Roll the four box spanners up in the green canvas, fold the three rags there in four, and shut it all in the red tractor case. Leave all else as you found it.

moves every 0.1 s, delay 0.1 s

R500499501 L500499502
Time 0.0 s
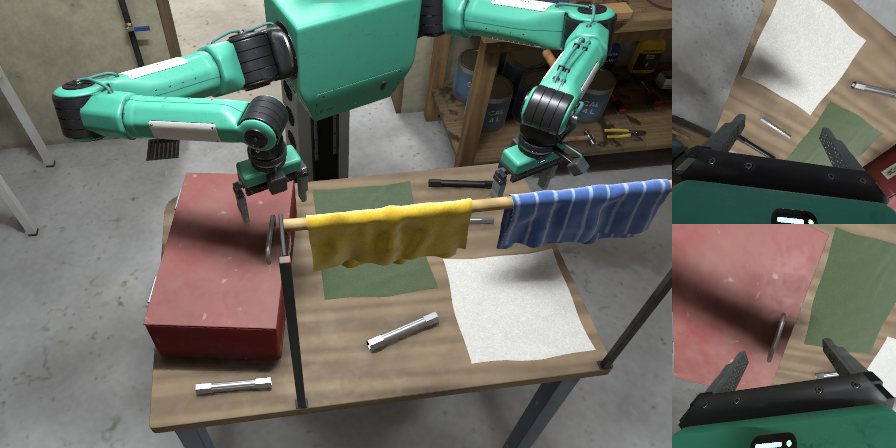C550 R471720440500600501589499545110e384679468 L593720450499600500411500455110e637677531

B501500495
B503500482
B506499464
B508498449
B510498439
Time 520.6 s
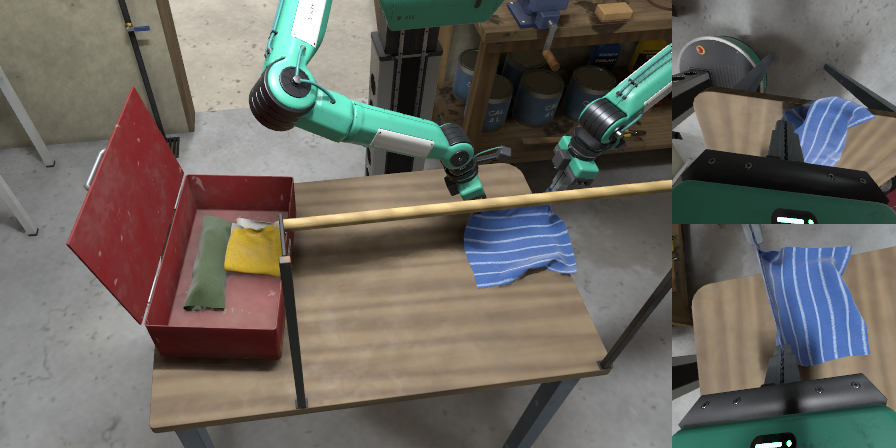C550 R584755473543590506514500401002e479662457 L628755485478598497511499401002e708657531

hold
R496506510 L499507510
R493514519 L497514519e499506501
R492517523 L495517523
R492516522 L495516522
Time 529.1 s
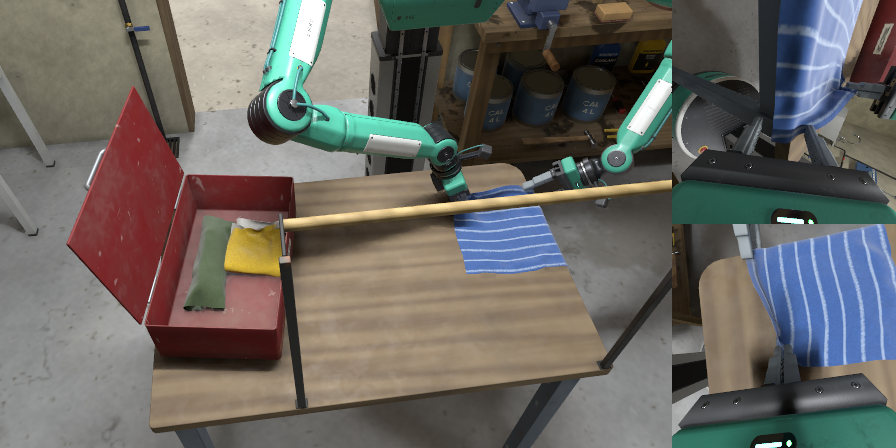C550 R579768489543590506514500401002e476676463 L623778505417556499444417500063e709679554

L492499501
hold
hold
L499500500
hold
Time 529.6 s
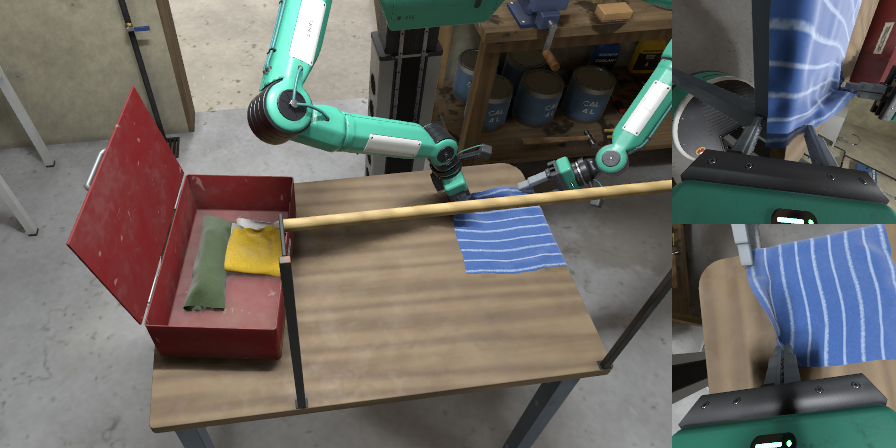C550 R579768489543590506514500401002e476676463 L621778505417556499444417500063e708680553

hold
hold
L495499502
L492499503500500500497
L493498502
L498497501500500500494
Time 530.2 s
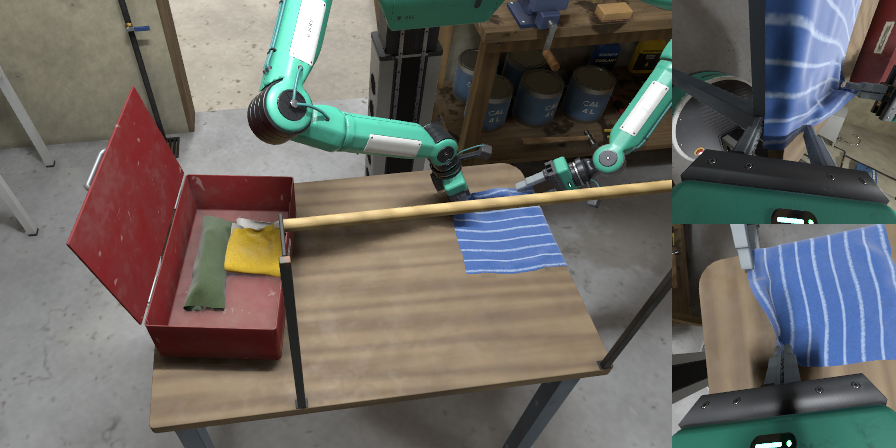C550 R579768489543590506514500401002e476676463 L619779505417556499444417500060e708680553

L502496501
L504496501500500500494
L505496501
L506496501500500500494
L507496502
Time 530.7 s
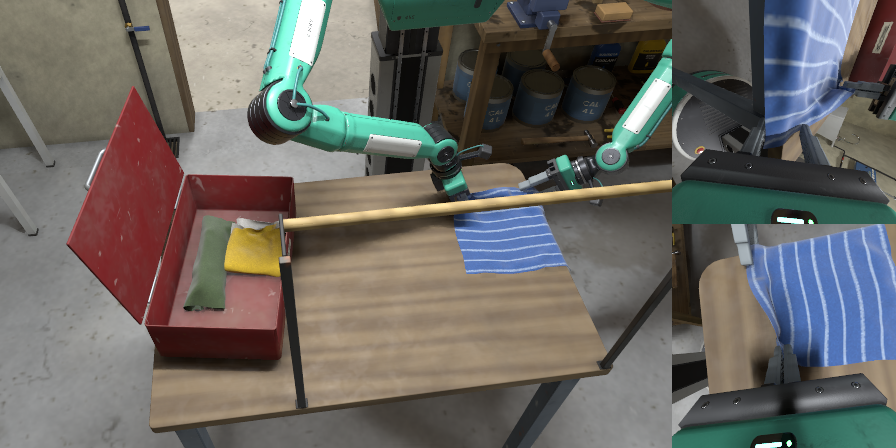C550 R579768489543590506514500401002e476676463 L621778506417556500444417500042e708679553

L507493501500500500494
L507494501
L507494501499500500494
R499500501 L506496502
L505496501500500500495
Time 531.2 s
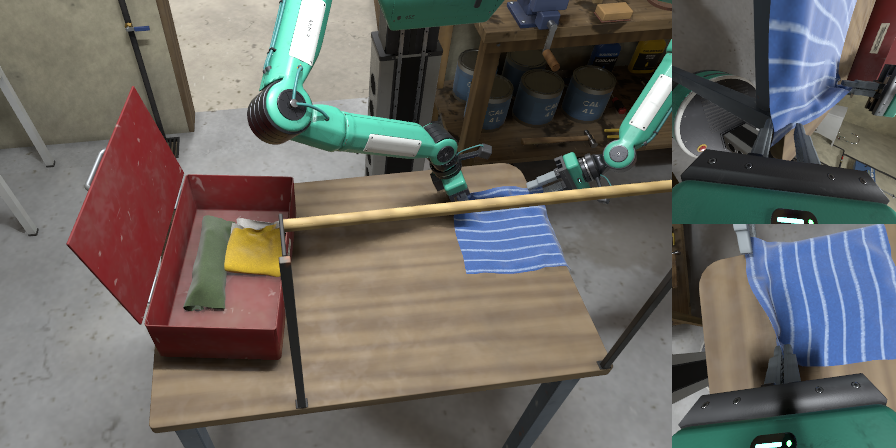C550 R579768489543590506514500401002e476676463 L625775506417556499444417500030e710677556

L502497501e501496497
hold
hold
hold
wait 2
L500499501500500499493
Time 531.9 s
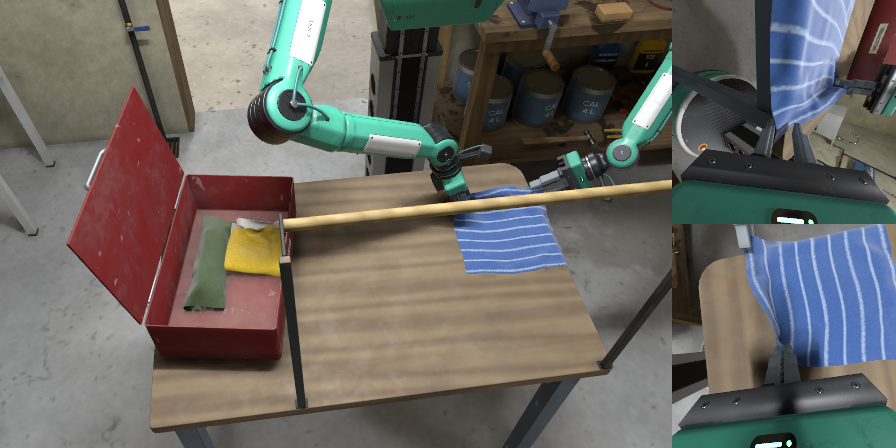C550 R579768489543590506514500401002e476676463 L626775506417555500445417500025e710675555

L501498501
L502498500500500500494
L502499500
L501500501500500500496
L501500501
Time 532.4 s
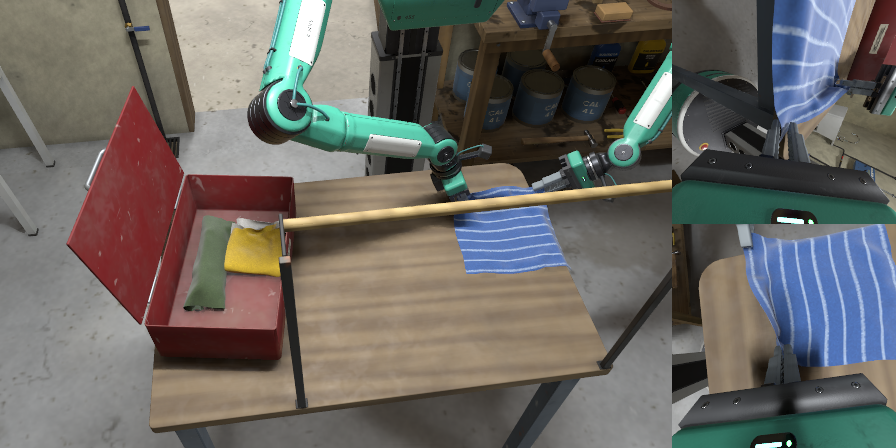C550 R579768489543590506514500401002e476676463 L627774506417556500444417500012e711675556

L501500501500500500497
hold
L500500501
hold
L499499501500500500497
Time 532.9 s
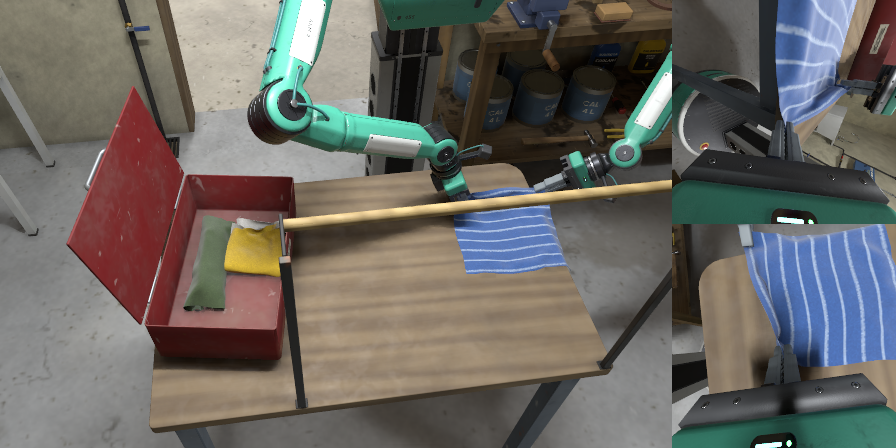C550 R579768489543590506514500401002e476676463 L628775506417556500444417500002e711675556

hold
hold
R499498501 L499497500501499500504
R499496501 L499495499503498499500
R498494501 L499491498506496499500
R498492501 L499488497509494500500
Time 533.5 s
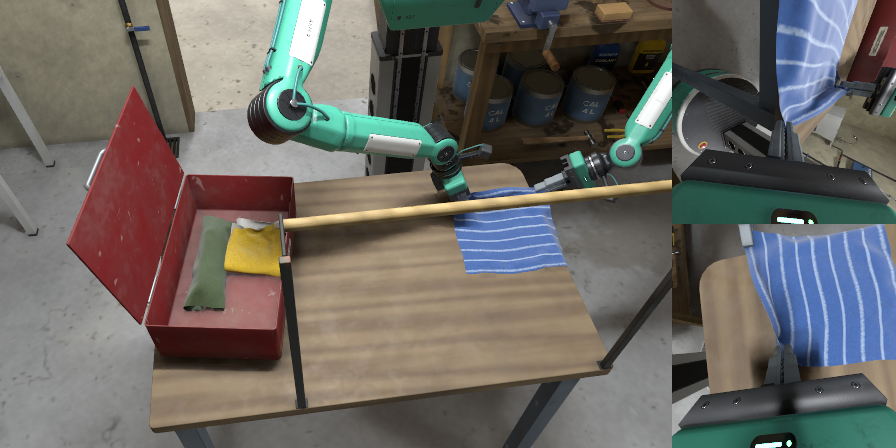C550 R579767489543590506514500401002e476676463 L628774506417556500444417497002e711674556

R497489501 L500485497512491500500
R497488501 L500483496513490499500
R498488500 L499482495514491499500
R498488500e500488495 L499482495514491499500
R498488499e501487495 L499483494514490499500
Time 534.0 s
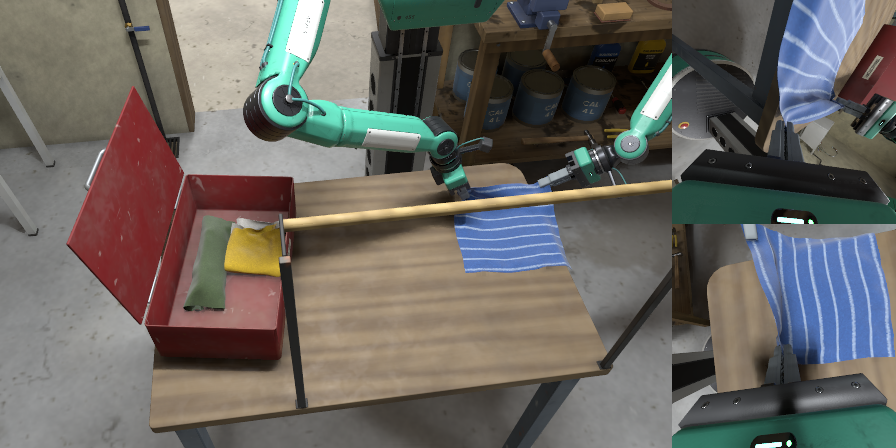C550 R578763489543590506514500401002e474673462 L628767504418557499445420474002e713669555

R498488498501499500500e500488496 L499484493514490499500
R498489496502499501500e500489496 L499485491514490499500
R498489494502500501500e500487495 L499486490513490498500
R498489493502500500500e501485495 L499486490513490498500
R498490494503499500500e501484495 L499486489513490498500
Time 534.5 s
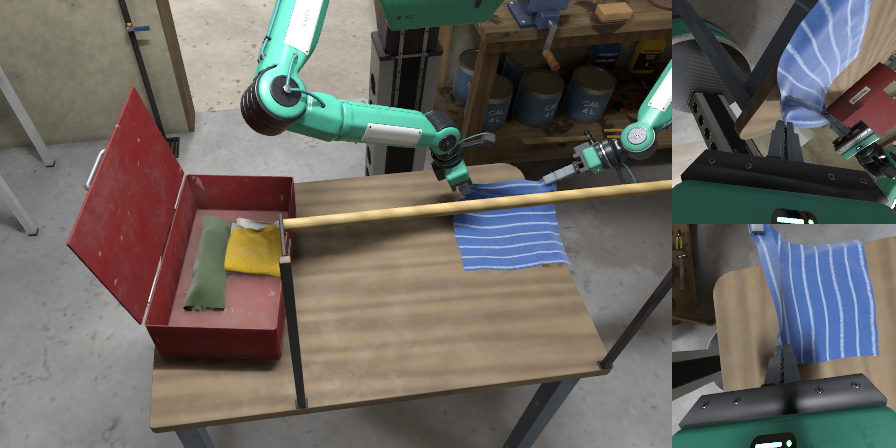C550 R578756487542590508515502401002e474667460 L628759499419559499452433443002e714663553

R499490494503499501500 L499486489514489498500
R499490494503499501500 L499486489514489498500
R499491492503499500500 L500488489513489499500e499490488
R498493491504499500500 L500490487513490498500e499490487
R498495490505499501500 L499491485513489498500e498493487
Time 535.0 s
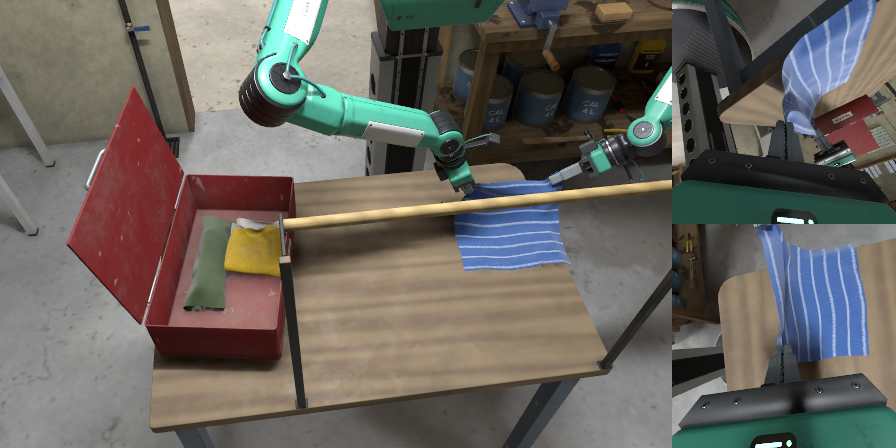C550 R578752483542590514516508402002e474660458 L628752493421561499464452420002e715658549

R499496489505499501500 L499492485513489498500
R500495488505499500500 L500493485513489498500
R499495489506498500500 L500493484513489497500
R498496488506498500500 L500494484513489497500
R499498487506499500500 L500494483512489498500
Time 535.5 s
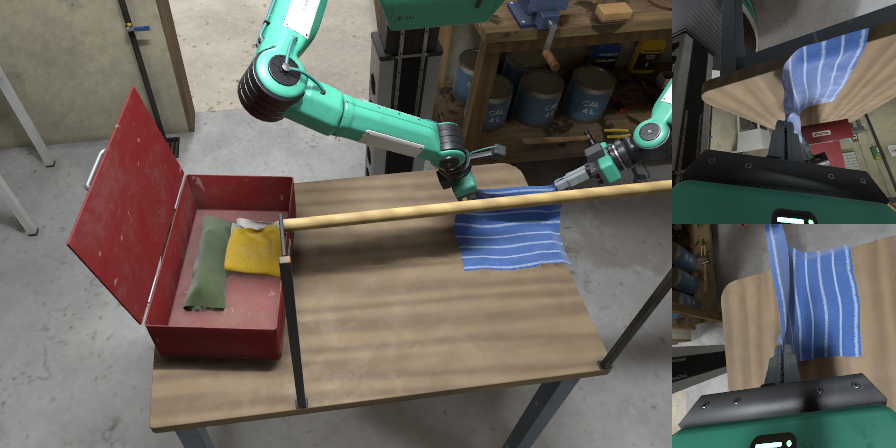C550 R578749477540588523518517403002e474656457 L628748484424564499480475405002e714654543

R499500486506499501500 L500497483512488498500
R500502485507498501500 L501500482512488498500e494502486
R500505483508498502500 L501503479512488498500e493505485
R500509481508498502500 L501507478512488498500
R500510479508498502500 L501509477512488499500
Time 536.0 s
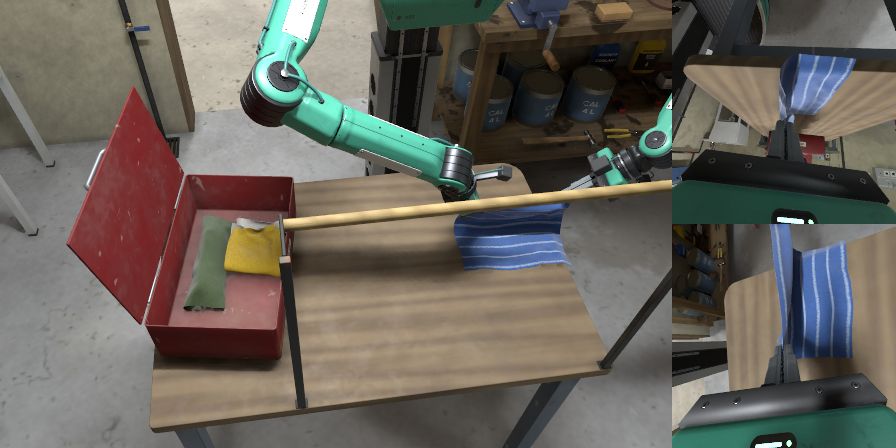C550 R578750468538585536520530407002e475660458 L629748474426567498501498400002e711653536

R500511480509498502500 L502510477512488499500e489512482
R500512480509498502500 L502512478512488498500e489512483
R500513481509497502500 L501514480512488498500
R500515483509497503500 L501516481511489499500
R500516484508497504500 L501519482510490499500e486519485
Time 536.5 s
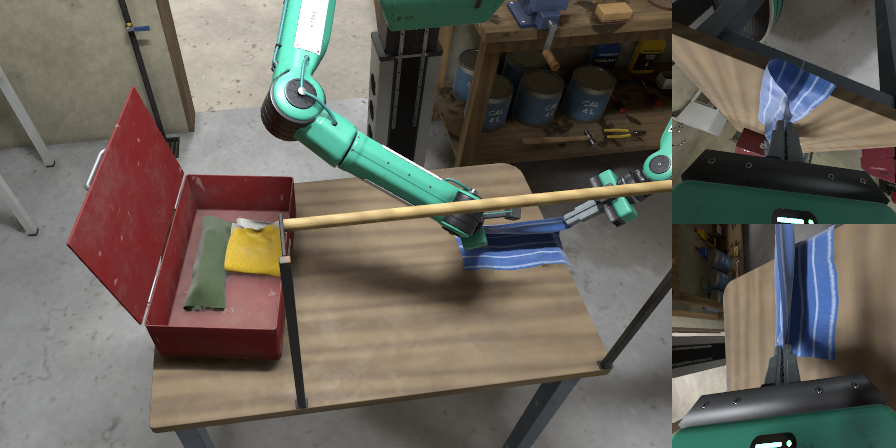C550 R579757457533580551523546414002e484670459 L630755462428569498522521405002e706658526

R500518486508497505500 L501522483509490499500
R500518487508497506500 L500523485509490499500e485522488
R500517490507498505500 L500520488507491499500e486522490
R500513492505498504500 L500516491506493499500e488516492
R499508495503498502500 L500510494504495499500e491510493
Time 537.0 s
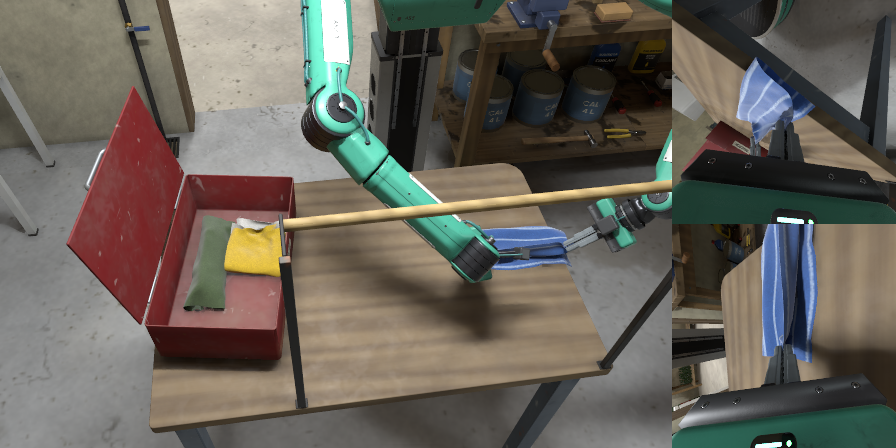C550 R579767449523573565522561424002e502679462 L631767453429570498539536415002e699668520

R499504498502499501500 L499504497
L499501499
L499499501500500500500
hold
L499499501
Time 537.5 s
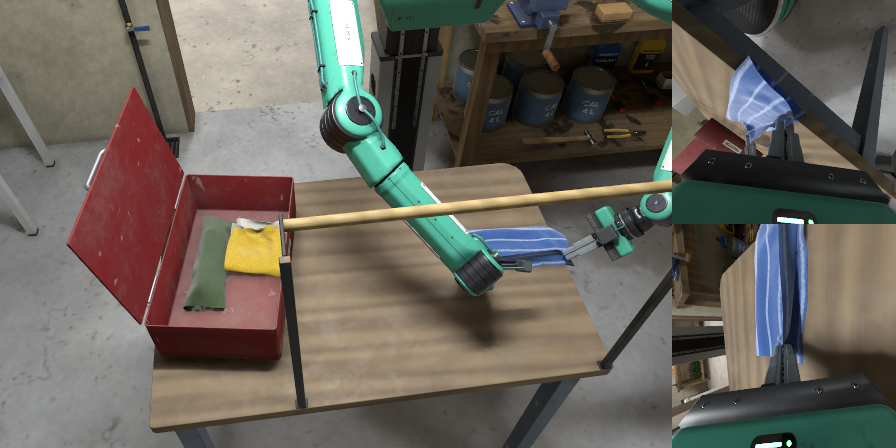C550 R579770448520571568522564426002e508682464 L631770451429571497543539418002e697670519

hold
hold
R497498500
hold
hold
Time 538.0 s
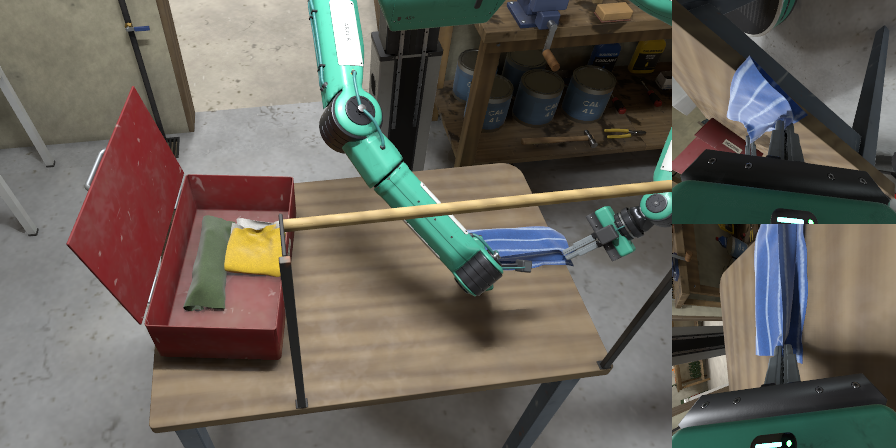C550 R579769447520571568522564426002e508681464 L631770451429571497542539418002e697670519

hold
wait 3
R498500501501500500500 L499499500503497500500
R499500500502500500500 L499500500506494500500e497505499
R499501499503499501500 L500501499508492501500
R500501498504499501500 L500501498510490502500
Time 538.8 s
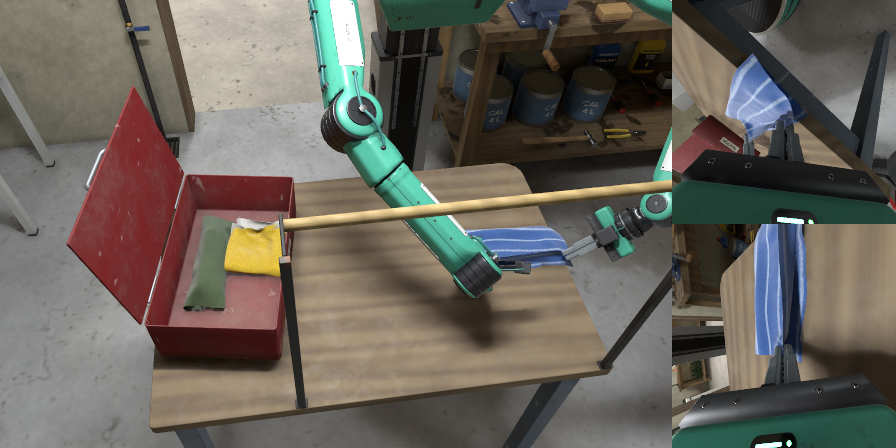C550 R579770447521570569522565427002e509682464 L631770451429570497546543422002e697671519

R500502499504499501500 L499501498512488502500
R499502499504499500500 L499502499512489502500e495509500
R498501500503499500500 L499501499510491501500e496512503
R498500501502499501500 L499501500507493501500
L499500500504495500500
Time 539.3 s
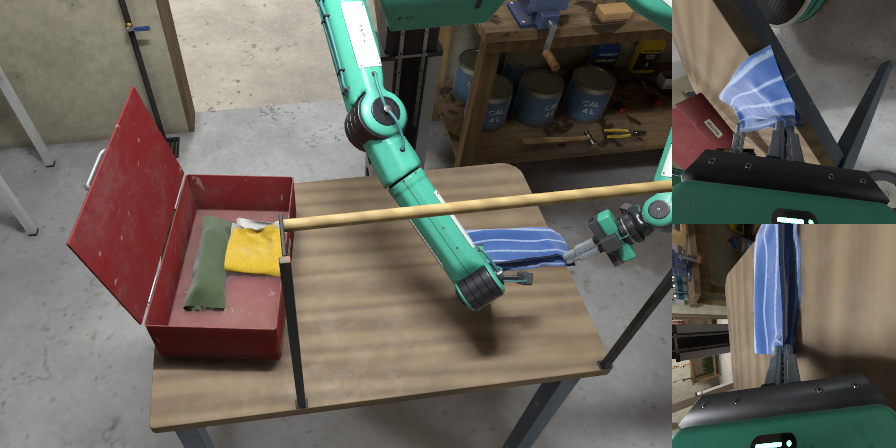C550 R579771445519565574522570432002e521685468 L632771449427568498557558442002e695674519

R499499503500500500510 L499500501502498500510
R498497503500500500508 L498499502500500500508
R497496504500500500511 L497497502500500500503
R497495505 L497496503
R497495505500500499507 L497496503500500499507
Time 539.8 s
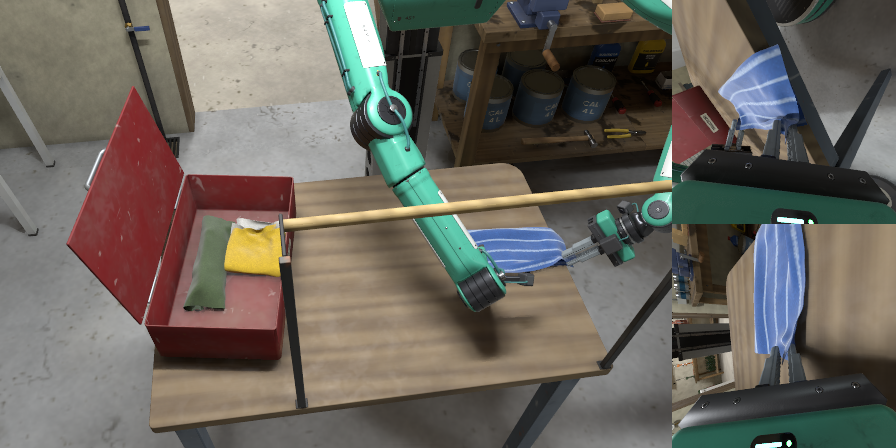C550 R579771446518565574522571433015e522686469 L631771450427568497559561447015e696675520

R498495505 L497496503
R497496504 L497496502
R498497503
hold
hold
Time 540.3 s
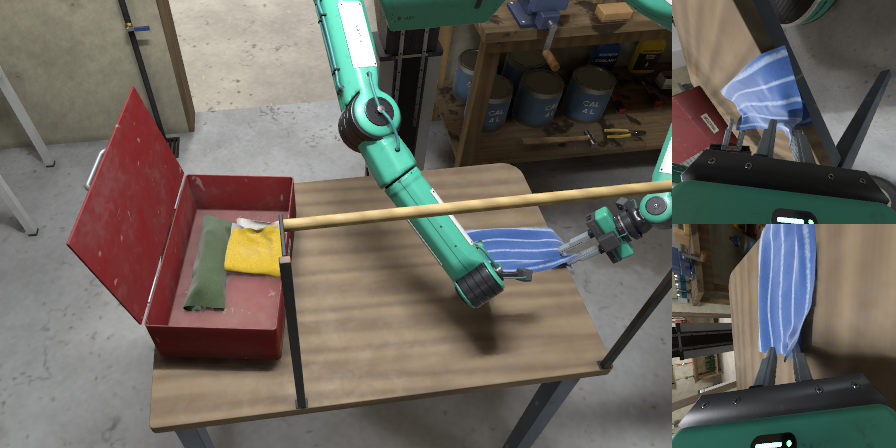C550 R579770447518564574523571433022e517685467 L630770451427569497559561447022e696674520

R498497499 L501498501
R497497497 L504498501
R496496493 L509497500
R495494490 L512497500499501500500
R493489488 L514496500498502501500
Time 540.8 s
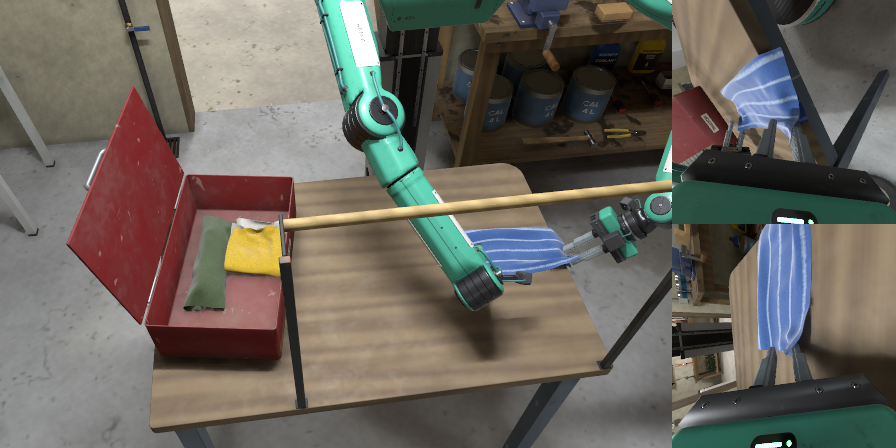C550 R578769444518564574523571433022e519684467 L633769450427569497559560446022e697673521

R490485488 L515497501497503501504
R487479490 L512497502494506501500
R484475494499500500500 L509498502491508501503
R482473498497501499500 L506500504489510501500
R482473503494502498500 L504500504487512502503
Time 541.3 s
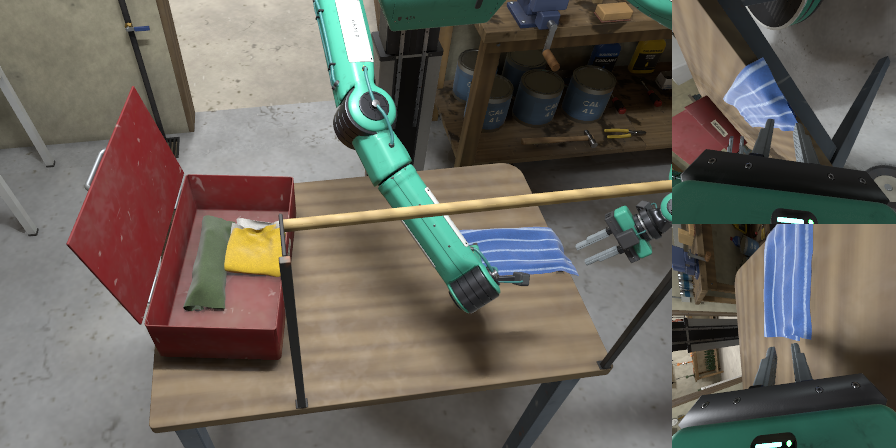C550 R572760438518565574522570432022e515679464 L640769451426567497552555435029e698674523

R482476507490503497500e440473487 L503500505487513502500
R482479511487504496500e439472492 L504500505487512502504
R482482513485504495500e442475498 L504500504486512502500
R482483514483504495500e445476502 L504501504486512502503
R483484514483504495500e450477505 L503500505486512502500
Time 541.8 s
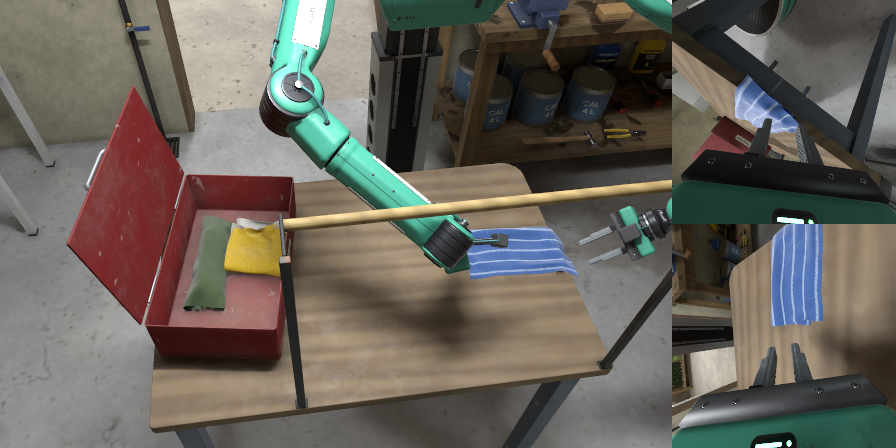C550 R563749442527578556522552417022e482665458 L643770453423563498532537413039e698678526

R483484514483504495500e454478508 L504500505486511502504
R482483514483504495500e457477510 L504500504486511503500
R482483513483504495500 L504500504486511502500
R483484513483504496500 L503501505486512502500
R484484513484504497500 L501501504486511502504
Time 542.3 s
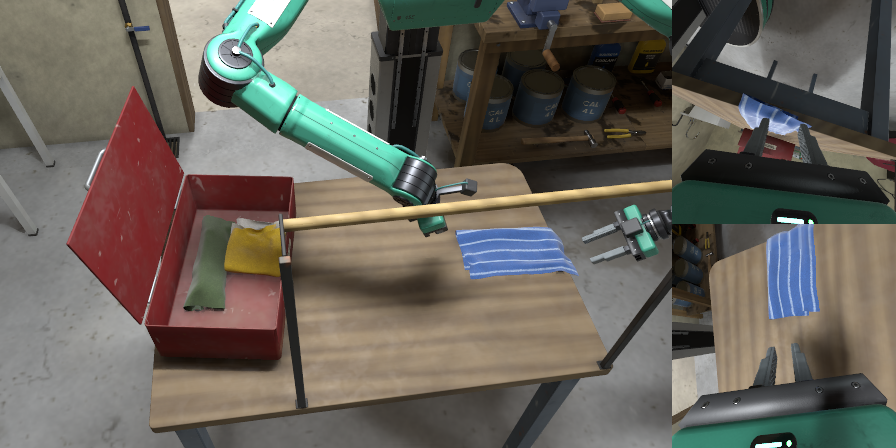C550 R555740449537589526518521404022e457652462 L645770455420560499512514402043e698681529

R486485511487503497500 L499501504486511501500
R489488508490502498500 L498501505485511500500e499503500
R493493505493501499500 L498501504485511500500e499502500
R496497504497501499500 L498501504485510501503e499504501
L497501505486510501500
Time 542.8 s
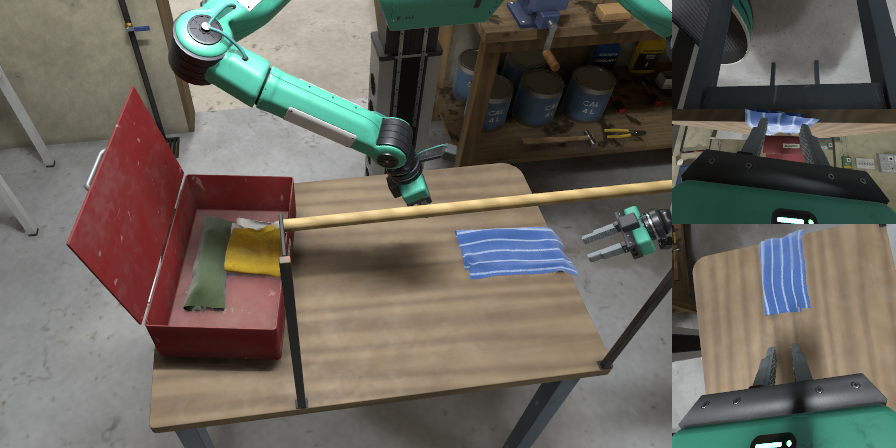C550 R549734453542591506515500401022e444645467 L645771456419559500491487401050e698683531

R499499501500500500500 L497501505486511500500
L496500505485511500500
L496500505485511500503
R500499501 L497501505485510500500
L497501505485510501500
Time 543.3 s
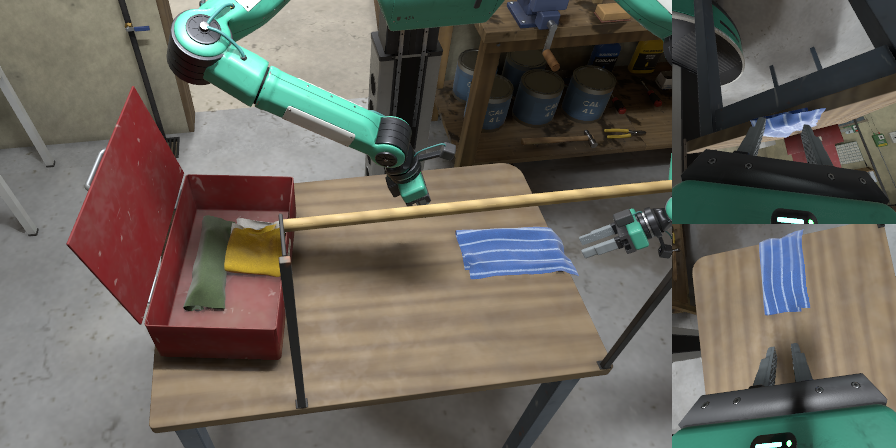C550 R549734453542591506514500401022e444644468 L643772458419558500472461412053e698685533

L497501505485511501500
L497501504485511500503
L496501504485510500500
L496500504485510501500
L497501505485510500500
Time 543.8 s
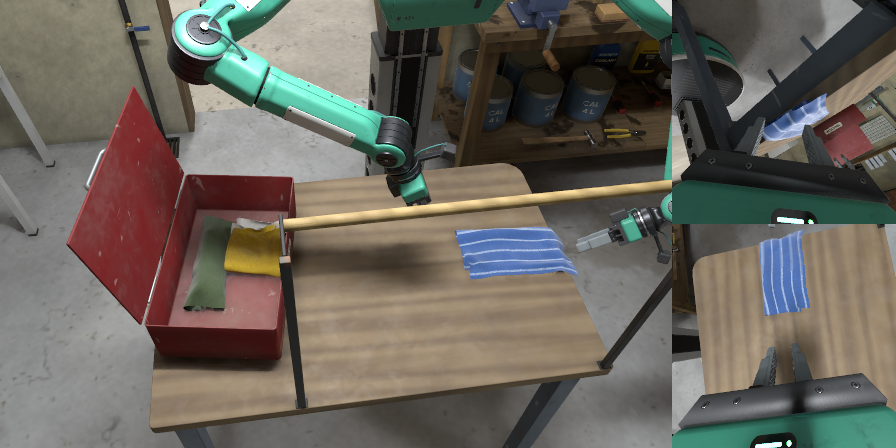C550 R549734453542591506514500401022e444644468 L642773460418557499458439433056e698687536

L497501505485510500504e499501500
L497501505485511500500
L497501504485511500500
L496501504485510501500
L496500505486510501503
